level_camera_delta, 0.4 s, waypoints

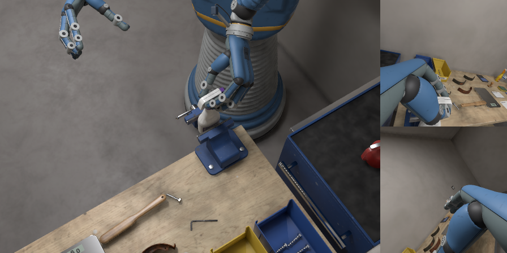R -332 1188 951, 58 29 -76, -71 -26 -65, 154, tips 26 -17 196, 37 167 199, 7 168 200, -22 168 194. L 19 1292 766, -65 63 -42, -53 1 85, 18, tips 26 -53 197, 36 -97 200, 7 -97 199, -23 -90 193. Camera 2448, -3 89 46, 100 3 0

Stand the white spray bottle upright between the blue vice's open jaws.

R500500500500500500493t552538500i503522490m500516497r500507498 L501501501500500500485t502478493i500514496m500507497r500500500
